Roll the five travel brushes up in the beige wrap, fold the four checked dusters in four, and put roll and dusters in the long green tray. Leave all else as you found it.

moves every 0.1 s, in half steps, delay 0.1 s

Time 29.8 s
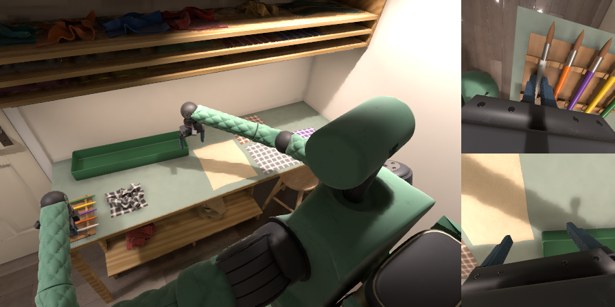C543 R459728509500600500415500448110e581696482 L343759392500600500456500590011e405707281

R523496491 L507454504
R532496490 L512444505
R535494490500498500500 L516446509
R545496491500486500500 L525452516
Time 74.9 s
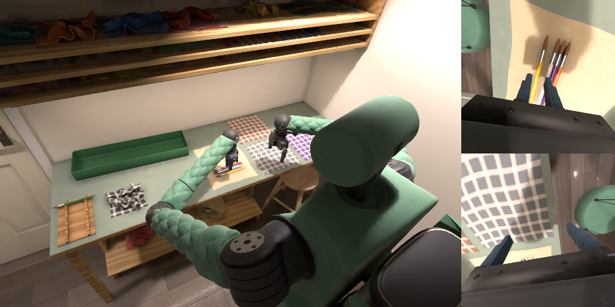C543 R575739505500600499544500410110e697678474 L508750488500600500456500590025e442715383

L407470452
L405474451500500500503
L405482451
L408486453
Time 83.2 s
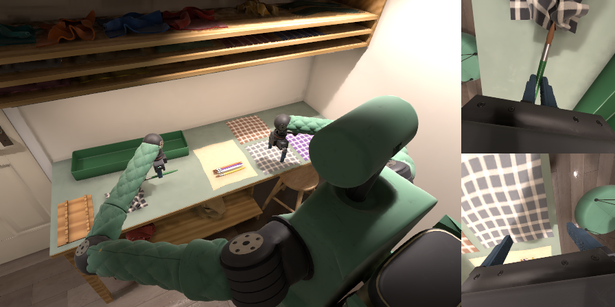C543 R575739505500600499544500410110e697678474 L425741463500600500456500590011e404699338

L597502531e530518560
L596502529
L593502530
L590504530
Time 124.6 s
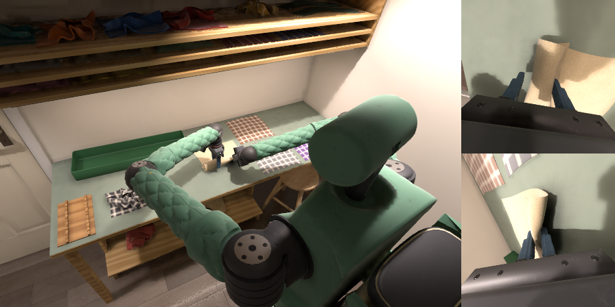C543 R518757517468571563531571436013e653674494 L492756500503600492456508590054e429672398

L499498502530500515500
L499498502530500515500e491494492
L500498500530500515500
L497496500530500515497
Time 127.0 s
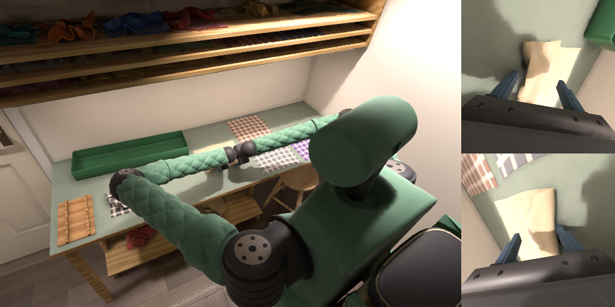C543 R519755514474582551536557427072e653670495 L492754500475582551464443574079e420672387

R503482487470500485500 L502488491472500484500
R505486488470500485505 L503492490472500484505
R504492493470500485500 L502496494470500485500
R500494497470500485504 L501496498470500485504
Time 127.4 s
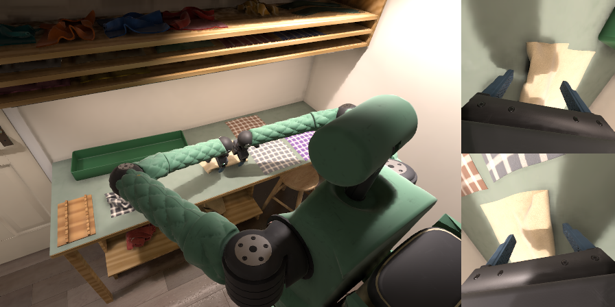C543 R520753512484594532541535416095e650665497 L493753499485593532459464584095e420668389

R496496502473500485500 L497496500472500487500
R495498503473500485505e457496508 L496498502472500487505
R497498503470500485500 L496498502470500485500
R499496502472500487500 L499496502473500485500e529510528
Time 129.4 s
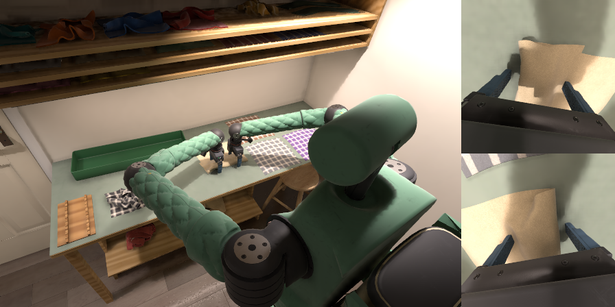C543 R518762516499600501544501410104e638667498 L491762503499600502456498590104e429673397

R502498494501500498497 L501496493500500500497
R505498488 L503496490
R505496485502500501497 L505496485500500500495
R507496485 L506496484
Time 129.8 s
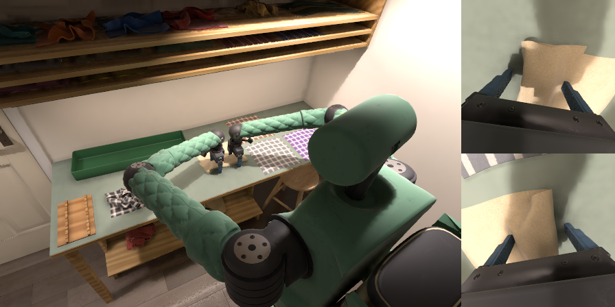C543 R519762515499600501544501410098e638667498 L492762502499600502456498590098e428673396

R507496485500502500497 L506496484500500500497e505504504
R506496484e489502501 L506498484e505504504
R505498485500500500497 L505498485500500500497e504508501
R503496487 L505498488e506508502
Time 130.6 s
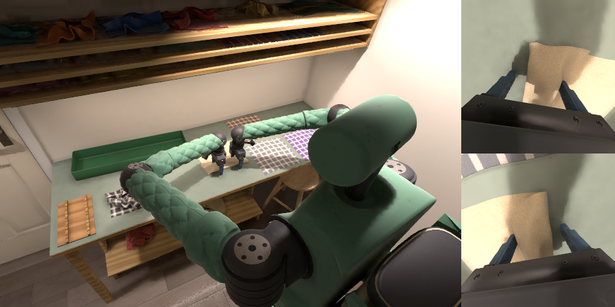C543 R521762510499600502544502410082e641667498 L494762497499600502456498590082e426672395

R504498493500500500495 L501496493500500500495
R502498494 L502496494
R501496496500500500495 L502496494501500498495
R501496496
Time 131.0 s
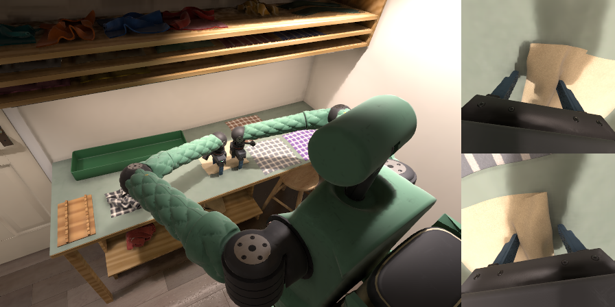C543 R521762509499600501544502410072e642667498 L494762496499600502456498590072e426672394

L501498496
hold
hold
hold
R502498494501500498497 L501496493500500500497
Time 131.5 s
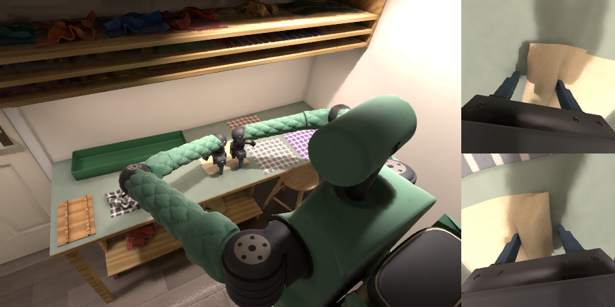C543 R521762509499600501544502410072e642667498 L495762496499600502456498590072e426673394

R503498490501500498496 L503496490500500500496
R503496487 L505498488
R506496487500500500496 L503498487500500500496
R506496487 L503498487
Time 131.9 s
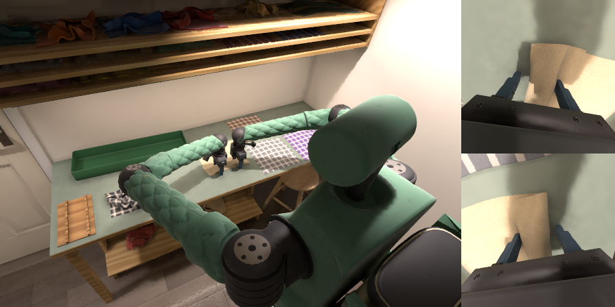C543 R522762507499600502544502410064e643667498 L495762494499600502456498590064e425673393

R505498488500500500496 L505498488500500500496
R502498491 L503498490
R502498491500500500496 L502496491500500500496
R502496491 L501496493
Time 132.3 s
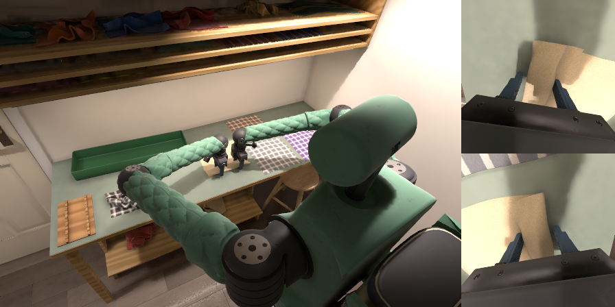C543 R523762506499600502544502410056e644667498 L496762492499600502456498590056e424673392

R501496493500500500496 L502496494500500500496
R501496493 L502498494
R501498493500500500496 L501498496500500500496
hold
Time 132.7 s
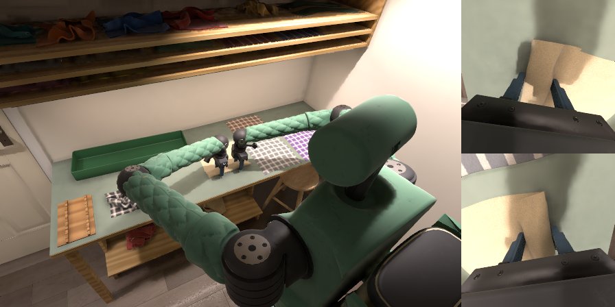C543 R524762505499600502544502410049e644667498 L497762491499600502456498590049e424673392

R500496497500498500497 L500496497500500500497
hold
hold
hold
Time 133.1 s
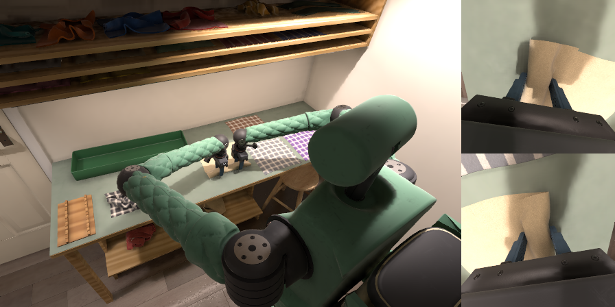C543 R524762505499600502544502410046e645667497 L497762491499600501456498590046e424673392

hold
hold
hold
hold
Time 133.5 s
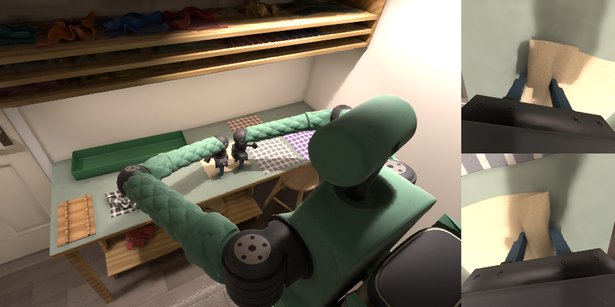C543 R524762505499600502544502410046e645667497 L497762491499600501456498590046e424673392

hold
R501498496500500500497 L500498494500500500496
R502498491500500500496 L502498491
R503498490 L503498490
R505498491501500498496 L503498490500500500496
R504498493 L502498491
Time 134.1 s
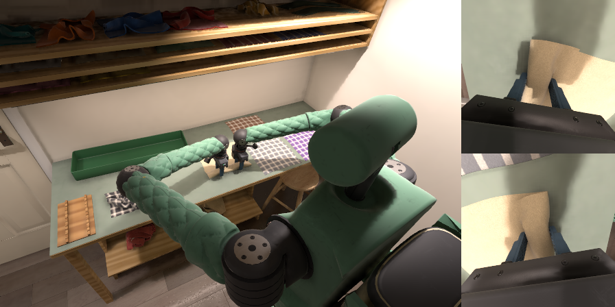C543 R524762503499600501544502410045e645667497 L497762490499600502456498590044e424673392

R502498494 L502498491
hold
R501496496
hold
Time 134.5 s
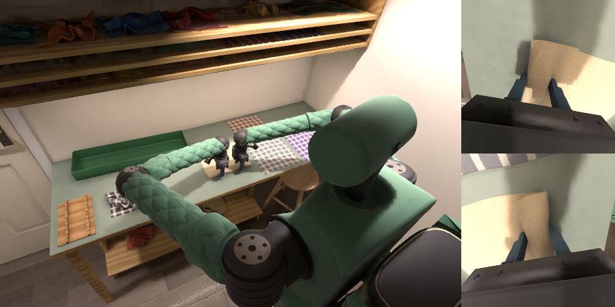C543 R525762503499600502544502410045e645667497 L498762489499600502456498590044e423673391

hold
hold
hold
hold
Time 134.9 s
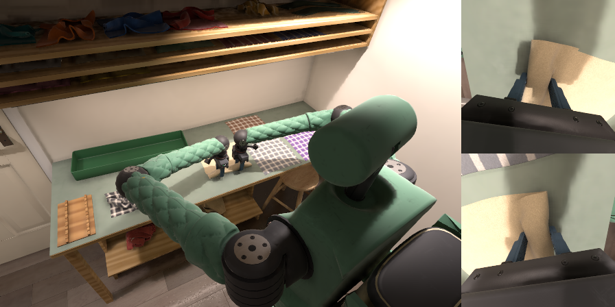C543 R525762502499600502544502410045e645667497 L498762489499600502456498590044e423673391

L500498497500498500496
hold
hold
hold
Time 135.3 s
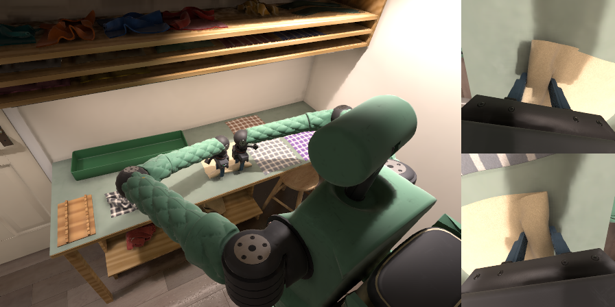C543 R525762502499600502545502410045e645667497 L498762489499600502456498590043e423673391

hold
hold
hold
hold
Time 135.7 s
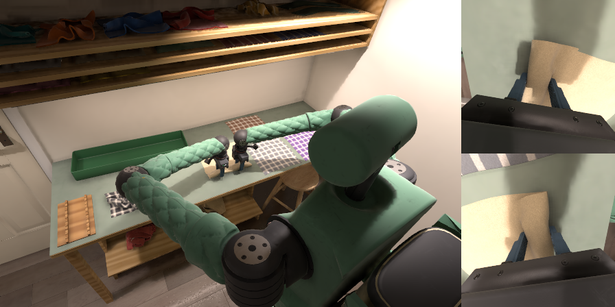C543 R525762502499600502545502411045e645667497 L498762489499600502456498590043e423673391

L500498497500500500500
hold
hold
hold
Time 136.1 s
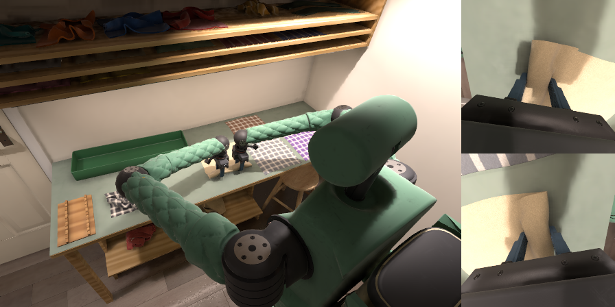C543 R525762502499600502544502410045e645667497 L498762489499600502456498590043e423673391

hold
hold
hold
hold
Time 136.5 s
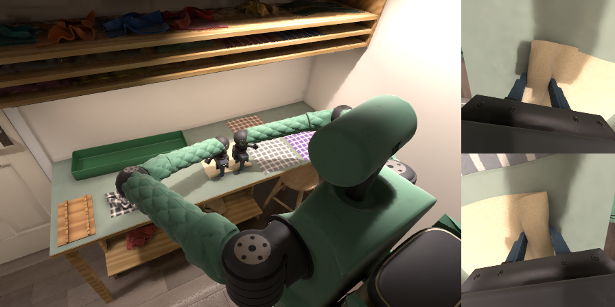C543 R525762502499600502544502410045e645667497 L498762489499600502456498590043e423673391

hold
hold
hold
hold
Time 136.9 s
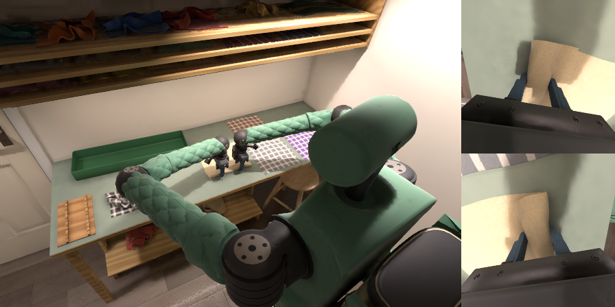C543 R525762502499600502544502410045e645667497 L498762489499600502456498590043e423673391

hold
hold
hold
hold
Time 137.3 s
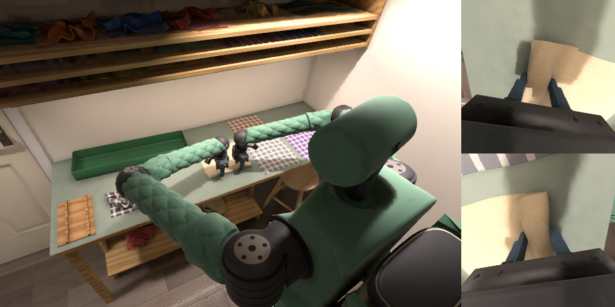C543 R525762502499600502544502410044e645667497 L498762489499600502456498590043e423673391

hold
hold
hold
hold
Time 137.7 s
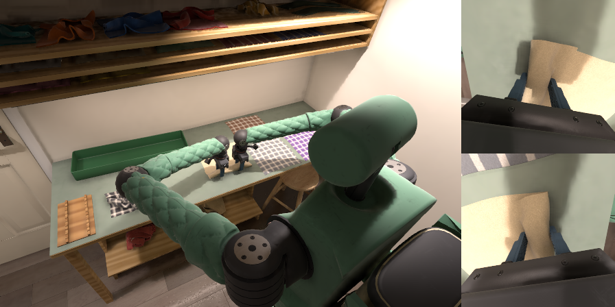C543 R525762502499600502544502410045e645667497 L498762489499600502456498590043e423673391

L498500499500500500496
R500498497500500500496 L501498498500500500496
hold
R500496497500500500493 L500496497500500500493
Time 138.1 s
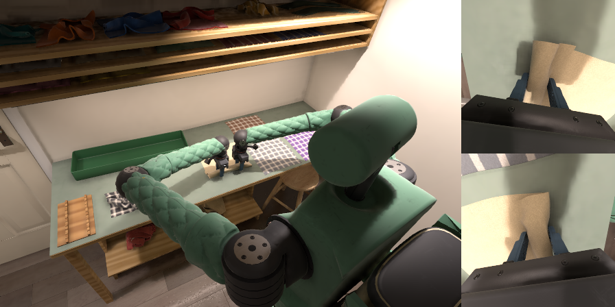C543 R525762502499600502544502410041e645667497 L498762489499600502456498590035e424673391

hold
R500498497500500500493 L500498497500500500493
hold
R501500496 L500500494
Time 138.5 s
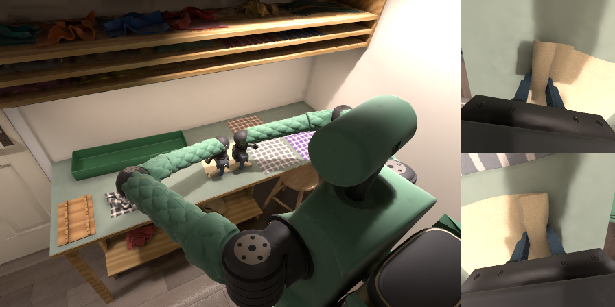C543 R525761502499600501544502410034e645667497 L498762489499600502456498590029e424673391

hold
R501502496500500500493 L501500496498500499493
R503502497500500500504 L501500496498500499504
R501498496500500500493 L500500497500500500504
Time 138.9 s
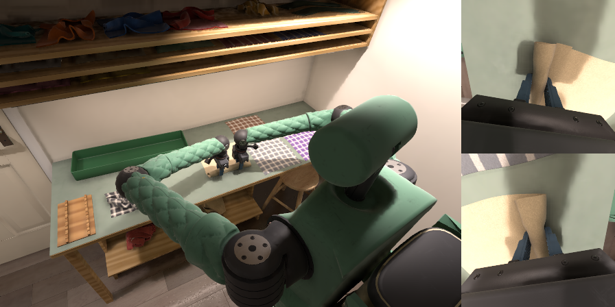C543 R525762502499600501544502410027e646667497 L498762489500600502456498590024e423673391

R500496497
hold
R500496497500500500493 L500496497500500500504
hold
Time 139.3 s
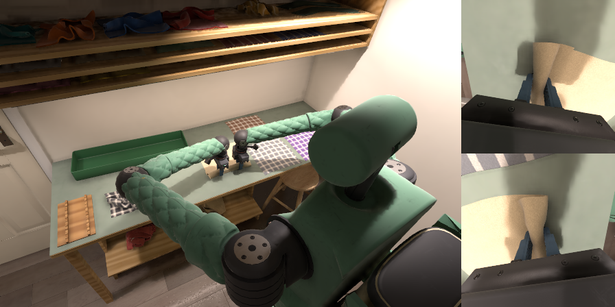C543 R525762502499600501544502410023e646667497 L498762489500600501457499590022e423674391

R500496497500500500493 L500496497502498501500
R500496497500500500504
hold
hold
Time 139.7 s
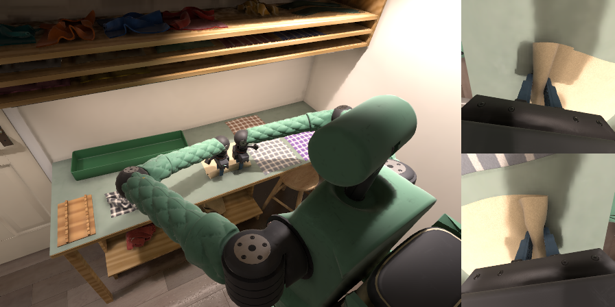C543 R525762502499600501545502410022e646667497 L498762489499600502456498590022e423673391

hold
hold
hold
hold
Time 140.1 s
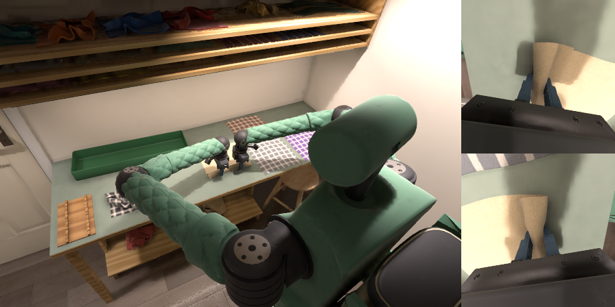C543 R525762502499600501545501410022e646667497 L498762489499600502456498590022e423673391

hold
hold
hold
hold
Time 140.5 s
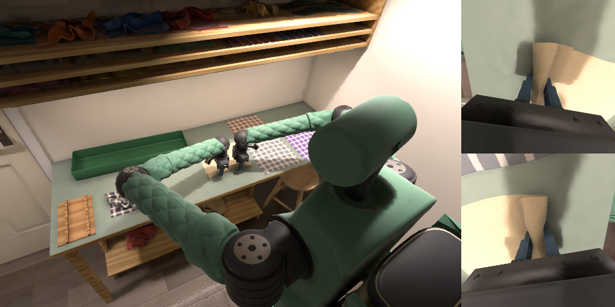C543 R525762502499600501544501410022e646667497 L498762489499600502456498590022e423673391

hold
hold
hold
hold
hold
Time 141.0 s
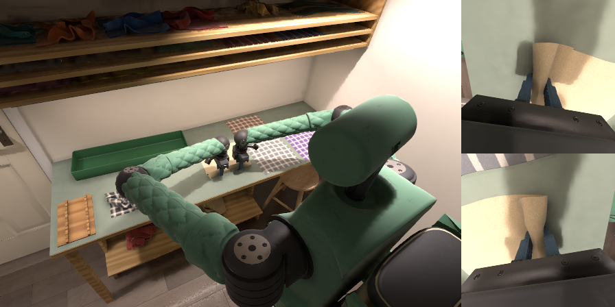C543 R525762502499600501544501410022e646667497 L498762489499600502456498590022e423673391

hold
hold
hold
hold
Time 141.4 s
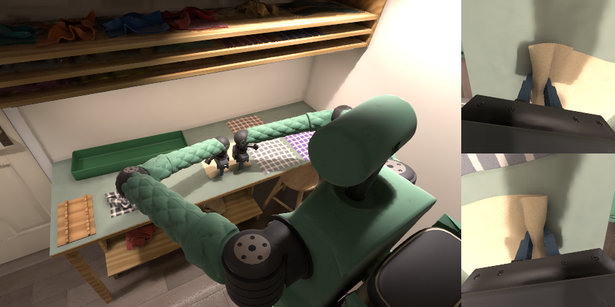C543 R525762502499600501544501410022e646667497 L498762489499600502456498590022e423673391

hold
hold
hold
hold
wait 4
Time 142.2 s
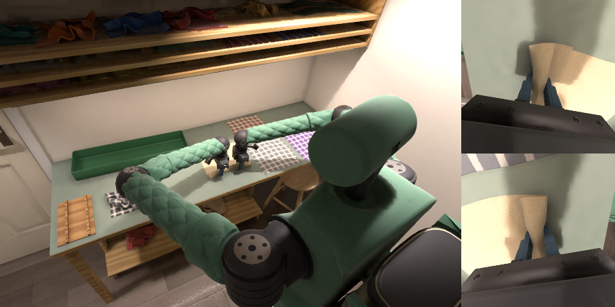C543 R525762502499600501544501410022e646667497 L498762489499600502456498590022e423673391

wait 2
R500488497490500494505 L498488499487500494505e515500516
R498480499476500488500 L498480499476500488500e523500525
R499476502470500485500 L499476502472498487500
R500476500472500484500 L497478500472498487500
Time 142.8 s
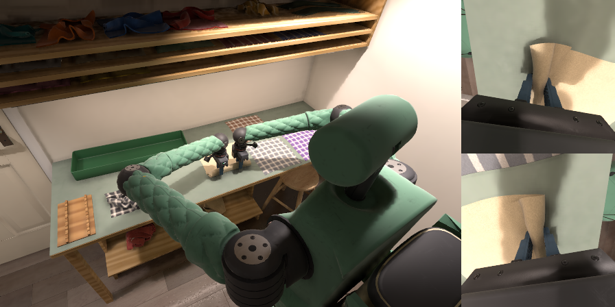C543 R525760502503600493544492411022e644667498 L498760489504600493457508590022e425672393

R499476502472500484500e454500505 L497476500470498485500
R497480500472500487500 L497478500470500485500
R497480500472500487500 L497480503473500485500
R499480502470500485500 L499480502472500487500
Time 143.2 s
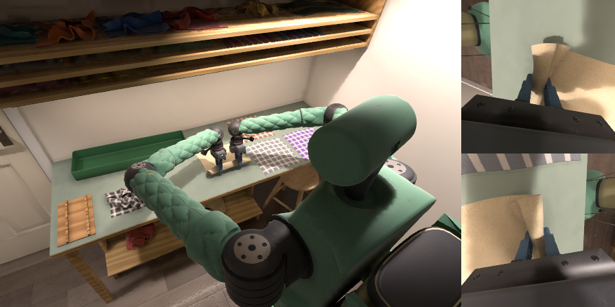C543 R524756503514595471542468415022e637666499 L498756490514595471459533585022e430674397

R497484500470500485500 L497484500472498487500
R499486502473500485500 L497486503472498487500
R497488500473500485500 L496488502472500487500e554516538
R497492500470500485500 L499490502472500487500e560518541
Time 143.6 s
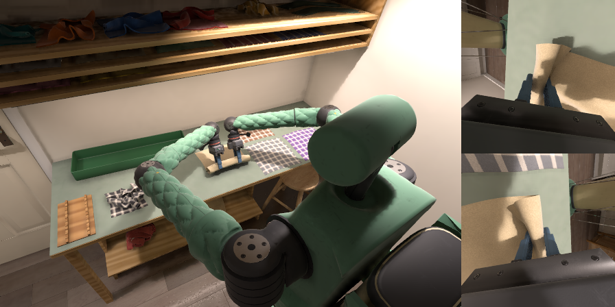C543 R524753504524584451537446425022e629669499 L497753491524584451463554576022e437677403

R498492499470500485500 L499492502472498487500e563520541
R500492500472500484500 L500492500472498487500e566514543
R498490499473500485500 L498490499472500487500e570504547
R498490499475500486500e434514491 L498490499474500488500e573502547
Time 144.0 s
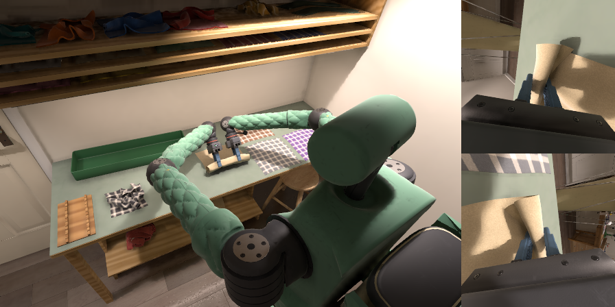C543 R524752505532568434530427439022e619673498 L497752491532568434470573561022e446679409

R500492497484500491500e447506494 L501492498485498493500e555504534
R500494497
L501496496500500500500
hold
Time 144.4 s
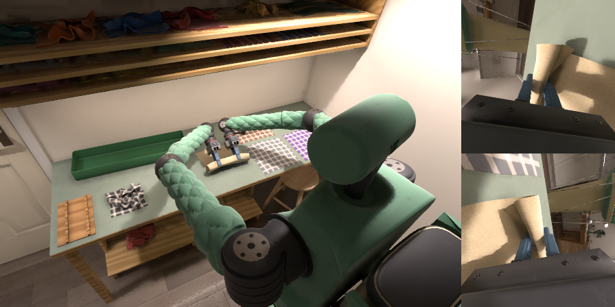C543 R524751505536557426526418449022e613673497 L497751492536557426475582552022e452677413

L500498497
hold
hold
hold
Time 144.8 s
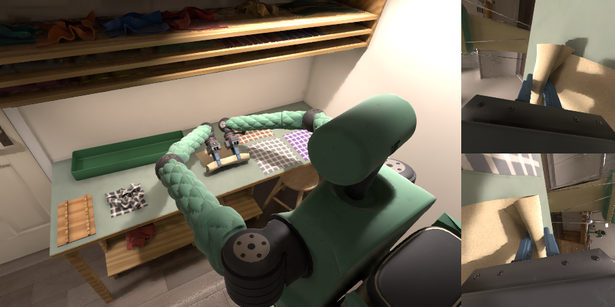C543 R524751505536557426525418449022e613673497 L497751492536557426475582552022e452678413

hold
hold
hold
hold
hold
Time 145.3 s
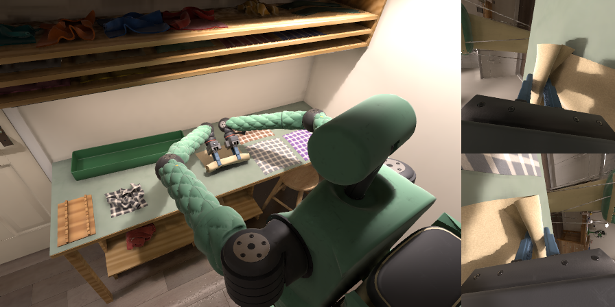C543 R524751505536557426525418449022e613673497 L497751492536557426475582552022e452678413

hold
hold
hold
hold
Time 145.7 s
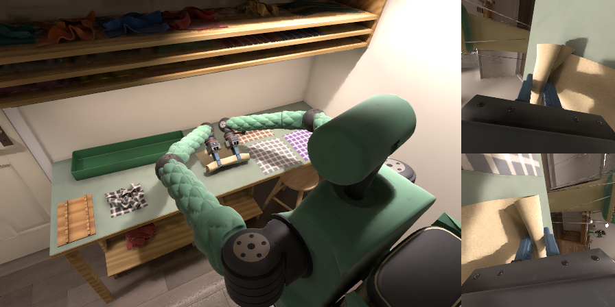C543 R524751505536557426525418449022e613673497 L497751492536557426475582552022e452678413

hold
hold
hold
hold
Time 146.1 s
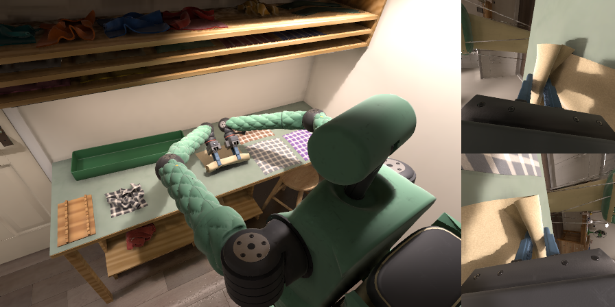C543 R524751505536557426525418449022e613673497 L497751492536557426475582552022e452678413

hold
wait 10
R498502499e470506495 L498502499
R497506500e464502496 L499506502e539504523
R497508503e461500496 L497508503e542498525
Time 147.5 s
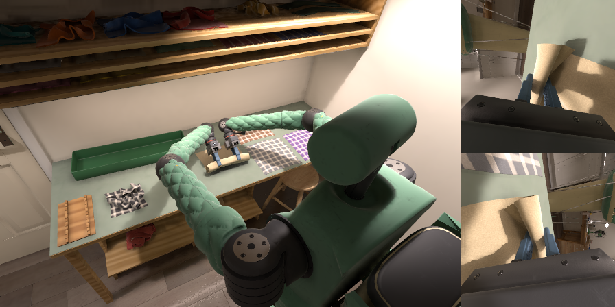C543 R523751505536557426526418449022e613673497 L496752492536557426475582551022e452678414

R496508505e460502495 L496508505e544502525
R495508506 L495508506
R493508508 L493508508
R493508508 L495508506
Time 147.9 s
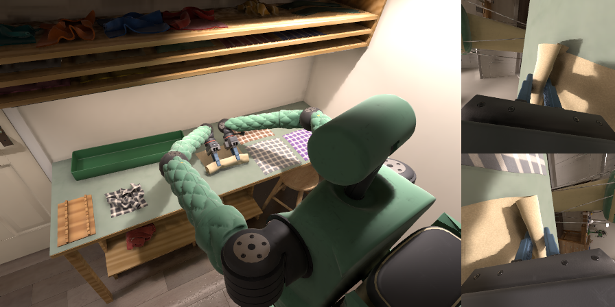C543 R522754507536557426526418449022e609671497 L495754494536557426476582551022e455676416

R495508506 L495506506
R496506505 L496506505
R497504503 L497504503
R496504502 L497504500
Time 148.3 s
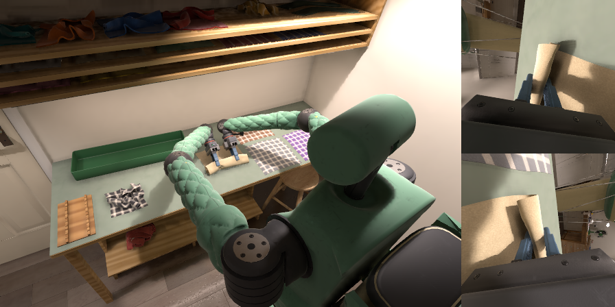C543 R521756509536557426526418449022e607673497 L494756496536557426475582551022e459678418

R497502500 L498502499
L500500497
hold
hold
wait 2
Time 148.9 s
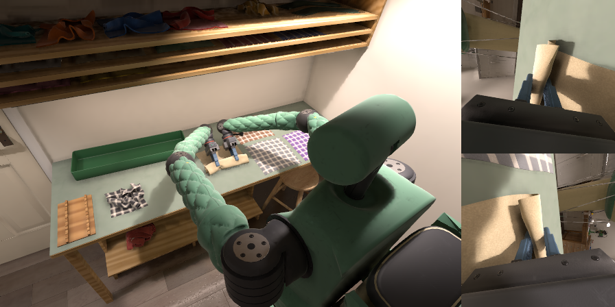C543 R521757510536557426526418449022e605674496 L494757497536557426475582552022e461678418

hold
hold
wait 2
R502496491 L502496491
R506496487 L506496487
